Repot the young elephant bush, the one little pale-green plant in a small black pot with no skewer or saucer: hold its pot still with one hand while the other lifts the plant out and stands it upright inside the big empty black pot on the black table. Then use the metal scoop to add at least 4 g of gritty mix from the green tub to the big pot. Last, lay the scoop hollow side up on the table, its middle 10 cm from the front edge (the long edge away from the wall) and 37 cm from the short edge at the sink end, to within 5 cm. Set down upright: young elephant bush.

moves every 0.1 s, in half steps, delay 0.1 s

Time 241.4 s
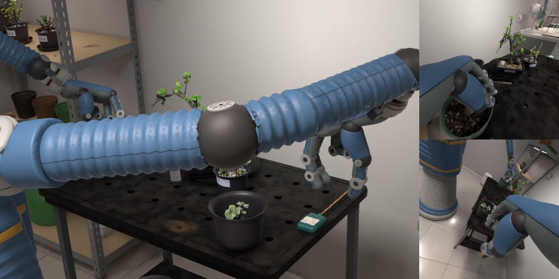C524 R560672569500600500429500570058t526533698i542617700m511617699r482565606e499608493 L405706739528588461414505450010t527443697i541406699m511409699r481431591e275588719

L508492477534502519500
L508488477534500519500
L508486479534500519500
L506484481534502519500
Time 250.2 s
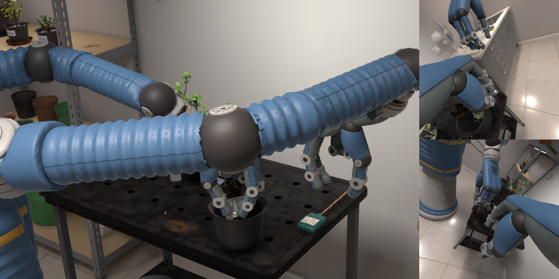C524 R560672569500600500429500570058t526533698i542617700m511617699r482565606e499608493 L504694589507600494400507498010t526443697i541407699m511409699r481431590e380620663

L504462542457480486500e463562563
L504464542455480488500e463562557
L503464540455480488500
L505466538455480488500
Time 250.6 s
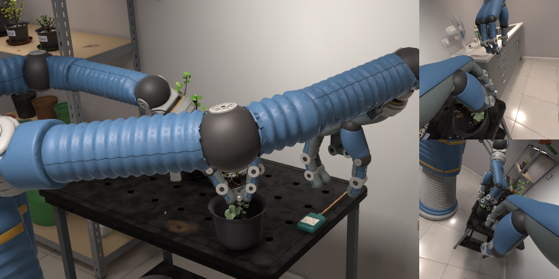C524 R560672569500600500429500570058t526533698i542617700m511617699r482565606e499607493 L506688594517594471402513484010t526443697i541407699m511409699r481431590e373630675

L503466536457482490500
L503466538457482490500
L501466536457482490500
L501466538457480488500
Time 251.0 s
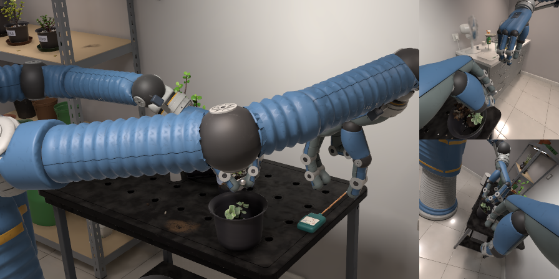C524 R560672569500600500429500570058t526533698i542617700m511617699r482565606e499607493 L507682599527583450405513470010t526443697i541407699m511409699r481431590e366639684

L501466534457480488500e467580515
L503468534457480488500
L503470534457480490500
L503470532455482488500
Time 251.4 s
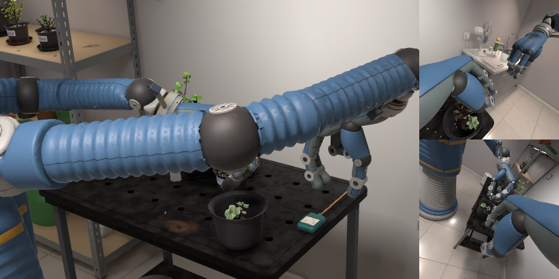C524 R560672569500600500429500570058t526533698i542617700m511617699r482565606e499608493 L509676604539566436411510456010t526443697i541407699m511409699r481431590e358652689

L501470534455482488500
L497472532455484486500
L493478537457484486500e466598479
L483492542456490482500
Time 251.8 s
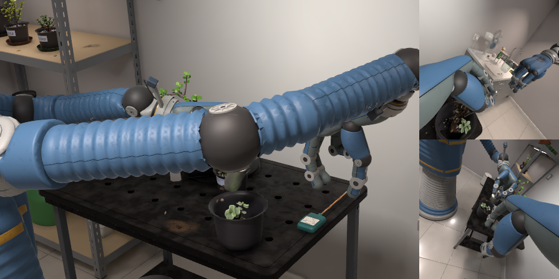C524 R560672569500600500429500570058t526533698i542617700m511617699r482565606e499608493 L510670610550545426416504446010t526443697i541407699m511409699r481431590e352666689

L474502544456494478500
L468510547458498475500
L464512549458498473500
L464514547458500473500t502480494m500512495
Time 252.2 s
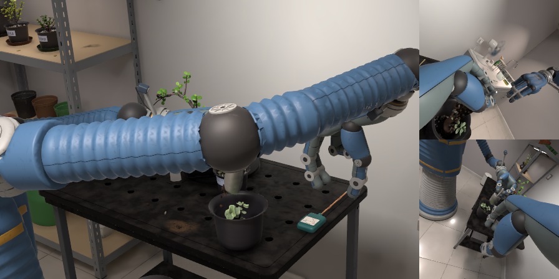C524 R560672569500600500429500570058t526533698i542617700m511617699r482565606e499608493 L507669617556520420418500442010t526443697i541407699m511409699r481431590e342682687

L464514547458500473500
L464514547458500473500
L464512547458500473500
L466514545458500475500
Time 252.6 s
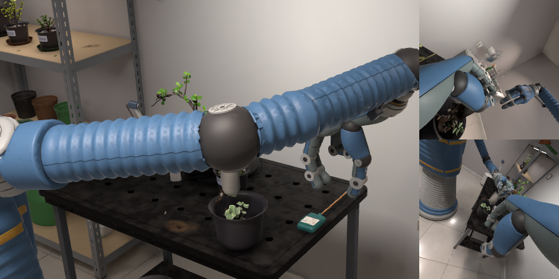C524 R560672569500600500429500570058t526533698i542617700m511617699r482565606e499608493 L502670625557491418418499443010t527444697i541407699m512410699r481431590e333693686

L469510541462500477500
L473510532466500481500
L478506528473500484500
L482504520481500488500
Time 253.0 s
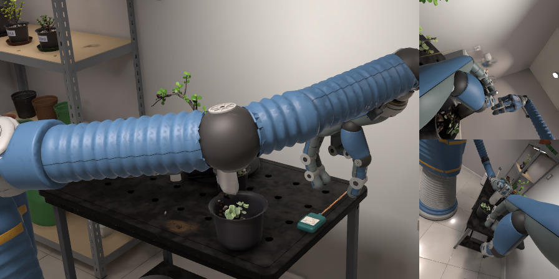C524 R560672569500600500429500570058t526533698i542617700m511617699r482565606e499608493 L497671632554466423418497443010t527444697i541407699m512410699r481431590e328697686

L487500513487500493500
L491498507492500497500
L494498502496500498500
hold
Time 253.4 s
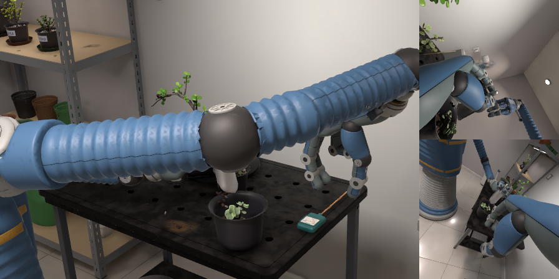C524 R560672569500600500429500570058t526533698i542617700m511617699r482565606e499608493 L495671635553458426418496443010t527444697i541407699m512410699r481431590e328698684

hold
hold
hold
hold
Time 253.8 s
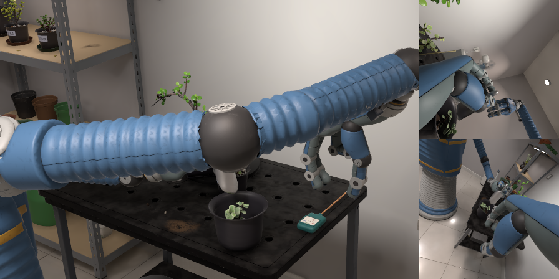C524 R560672569500600500429500570058t526533698i542617700m511617699r482565606e499608493 L495671635553458426418497443010t527444697i541407699m512410699r481431590e328699684

hold
hold
hold
hold
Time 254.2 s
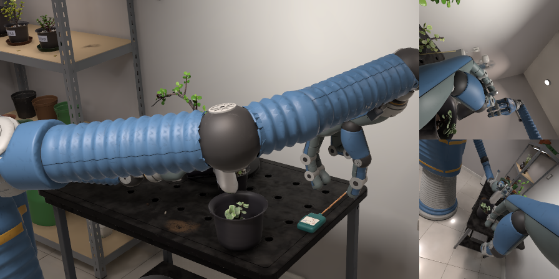C524 R560672569500600500429500570058t526533698i542617700m511617699r482565606e499608493 L495671635553458426418497443010t527444697i541407699m512410699r481431590e328699684

hold
hold
hold
L498492496504498504500
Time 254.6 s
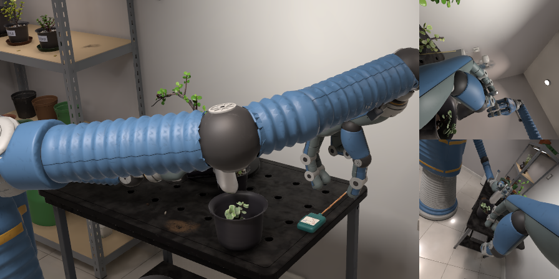C524 R560672569500600500429500570058t526533698i542617700m511617699r482565606e499608493 L495671635553458426418497443010t527444697i541407699m512410699r481431590e328699684

L499488494511498507500
L503482490519500512500
L505476490525500516500
L509472485534500519500
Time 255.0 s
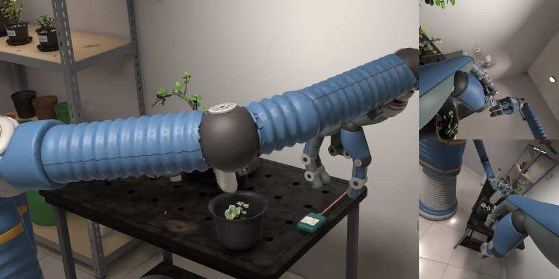C524 R560672569500600500429500570058t526533698i542617700m511617699r482565606e499608493 L496670634555465424418496443010t527444697i541407699m512410699r481431590e327699685

L508468481538500523500
L510466479540500525500
L510464479542500525500e532442527
L510468479542500525500
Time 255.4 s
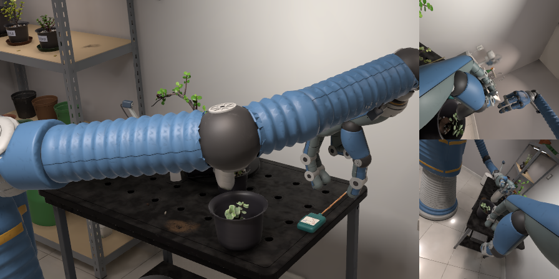C524 R560672569500600500429500570058t526533698i542617700m511617699r482565606e499608493 L499668631558490419419497442010t527444697i541407699m512410699r481431590e328694689

L508468481542500525500
L497482488542500525500
L484496499542500525500
L465514513542502525500e507404554
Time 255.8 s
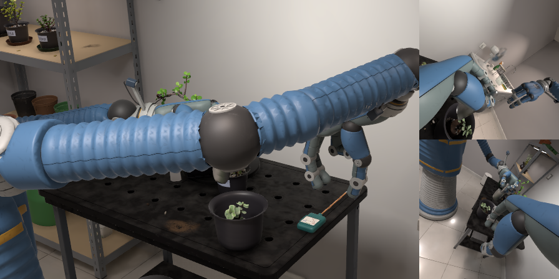C524 R560672569500600500429500570058t526533698i542617700m511617699r482565606e499608493 L500666628558518421419499441010t527444697i541407699m512410699r481431590e332683694

L450528524542502525500e493408555
L438542531542502527500e484412554
L433548534540504527500e482416550
L431552536541504529500e484418544
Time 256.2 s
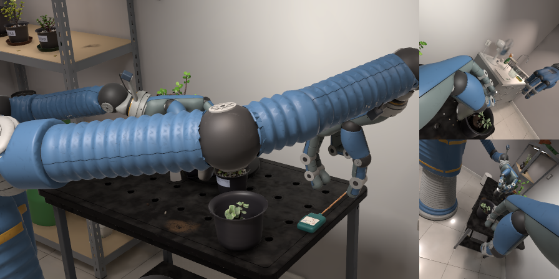C524 R560672569500600500429500570058t526533698i542617700m511617699r482565606e499607493 L492672633554545429420502440010t527444697i541407699m512410699r481431590e330670703

L431554536541504529500
L433554536543504529500
L433556536543504529500
L434558532543504529500e509432515
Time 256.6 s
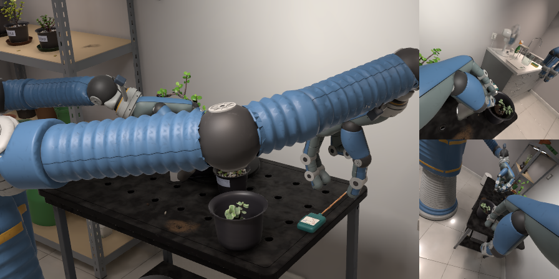C524 R560672569500600500429500570058t526533698i542617700m511617699r482565606e499607493 L481683640545568442419504441010t527444697i541407699m512410699r481431590e326658710

L438564529543502531500e515442509
L451576518543502531500e534452495
L467588509543502531500e555462481
L485604493543504531500e577478463
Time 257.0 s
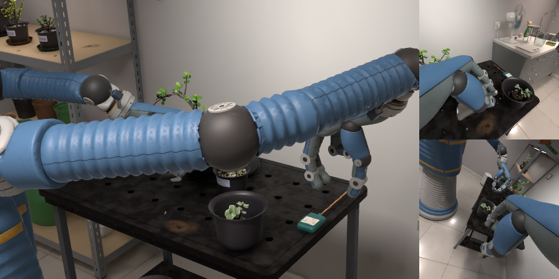C524 R560672569500600500429500570058t526533698i542617700m511617699r482565606e499608493 L471696646533586461419505442010t527444697i541407699m512410699r481431590e326649713

L499618484541502529500
L508618475538502527500
L510610475536500523500e595504436
L506588479528500518500e575512443
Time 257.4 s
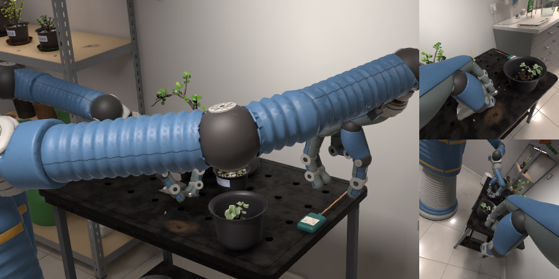C524 R560672569500600500429501570058t526533698i542617700m511617699r482565606e499608493 L470716645518597481417505444010t527444697i541407699m512410699r481431590e338646707

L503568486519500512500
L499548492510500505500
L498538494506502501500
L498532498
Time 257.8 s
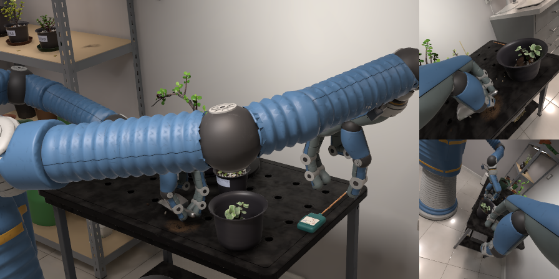C524 R560672569500600500429500570058t526533698i542617700m511617699r482565606e499608493 L471728644511599492417505444010t527444697i541407699m512410699r481431590e348647700

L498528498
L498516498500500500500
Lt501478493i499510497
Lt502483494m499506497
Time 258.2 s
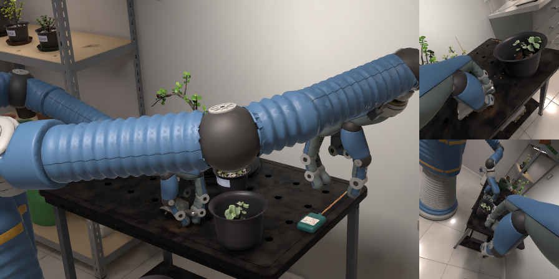C524 R560672569500600500429500570058t526533698i542617700m511617699r482565606e499608493 L471733643511599493417505445000t527432694i540414696m511417696r481431590e349650699

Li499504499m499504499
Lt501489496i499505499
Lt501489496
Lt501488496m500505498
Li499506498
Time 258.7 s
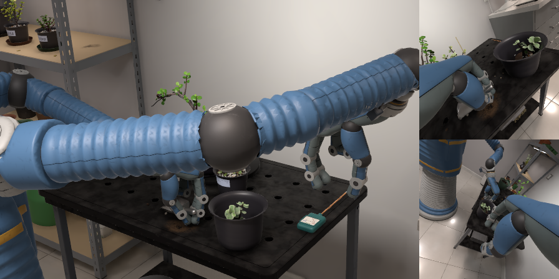C524 R560672569500600500429500570058t526533698i542617700m511617699r482565606e499608493 L471733643511599493417505445000t527431694i541414697m511417696r481431590e349650698

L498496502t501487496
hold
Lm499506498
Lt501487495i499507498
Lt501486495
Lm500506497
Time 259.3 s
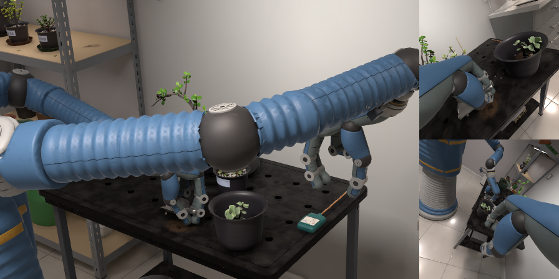C524 R560672569500600500429500570058t526533698i542617700m511617699r482565606e499608493 L471733644511599493417505445000t527431695i541414698m510417697r481431590e349650698

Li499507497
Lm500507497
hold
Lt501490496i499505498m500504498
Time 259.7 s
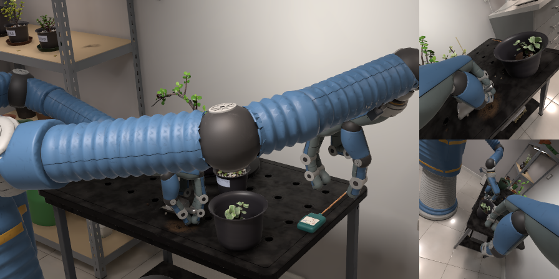C524 R560672569500600500429500570058t526533698i542617700m511617699r482565606e499608493 L471733644511599493417505445000t528431695i541414698m511418697r481431590e349650698

Lt500498499i500501500m500501499
Lt500501500i500499500m500499500
Lt500502500i500498500m500497500
Lt500503500i500496500m500496500
Lt499506500i500494500m500492500r500501502
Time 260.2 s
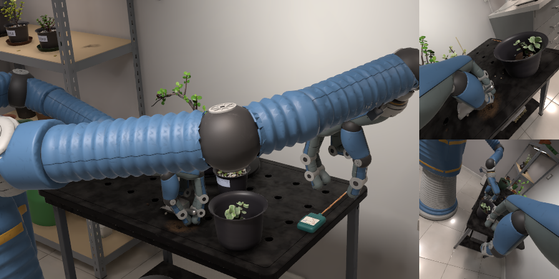C524 R560672569500600500429500570058t526533698i542617700m511617699r482565606e499608493 L471733644511599493417505445000t528433695i541413698m511416697r481431590e349650698

Lt499517501i500486501m500484501r500502508
Lt499516502i500486501m500485502r500502508
Lt499512502i500490501r500501509
Lt500506501i500497501m500496501r500501508
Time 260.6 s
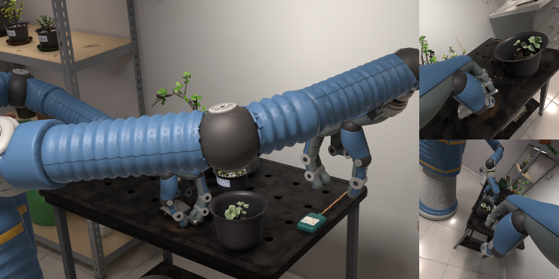C524 R560672569500600500429500570058t526533698i542617700m511617699r482565606e499608493 L471733644511599493417505445023t527448696i541399699m511400698r482434597e349650698

L496494498t500507501i500496501m500494501r500502507
L496480498t500511500i500492500m500490500r500501504e506500496
L496462500t500509500m500492500e506490498
L496436502r500500501e506474501
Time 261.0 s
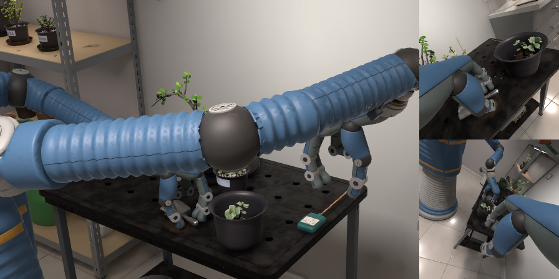C524 R560672569500600500429500570058t526533698i542617700m511617699r482565606e499608493 L471732644511599493417505445041t526458698i541392700m511392699r482436606e349649699

L492414505t500504500i500496500m500496500e504460506
L483396513t500506500i500495500m500494500e493446517
L472386524e484440523
L463382535e472436530
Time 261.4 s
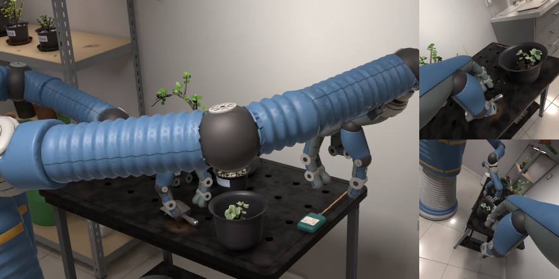C524 R560672569500600500429500570058t526533698i542617700m511617699r482565606e499608493 L470720645512599493417506445055t526465698i542385699m511384699r482436607e348644701

L457388542e465436533
L459400540e468446527
L463416535
L472436524
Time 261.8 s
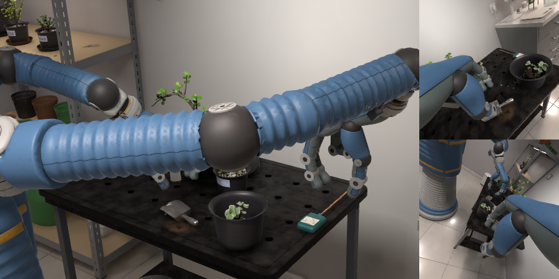C524 R560672569500600500429500570058t526533698i542617700m511617699r482565606e499607493 L464702651512599493417506445060t526468698i542383699m511382699r482436607e341633707

L479458518
L489476509
hold
hold
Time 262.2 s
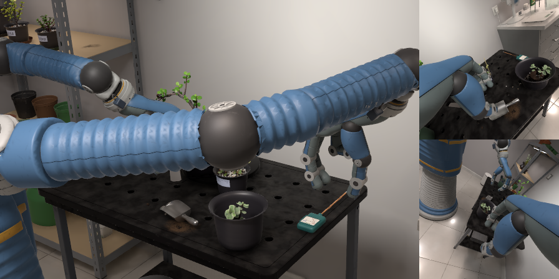C524 R560672569500600500429500570058t526533698i542617700m511617699r482565606e499607493 L461693654511599493417506445060t526468698i542383699m511382699r482436607e337628710

hold
hold
hold
hold
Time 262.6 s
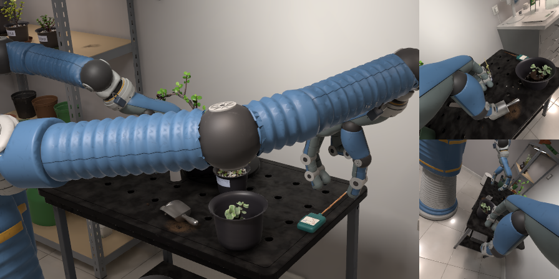C524 R560672569500600500429500570058t526533698i542617700m511617699r482565606e499607493 L461693655511599493417505445060t526468698i542383699m511382699r482436607e337627710

hold
hold
hold
hold
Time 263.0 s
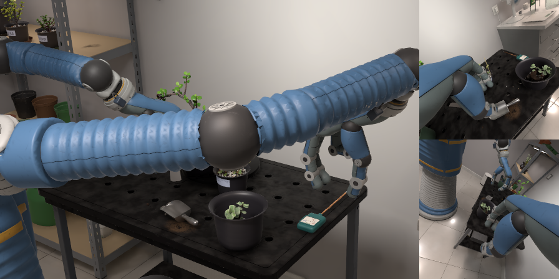C524 R560672569500600500429500570058t526533698i542617700m511617699r482565606e499607493 L461693655511599493417505445060t526468698i542383699m511382699r482436607e337627710

done
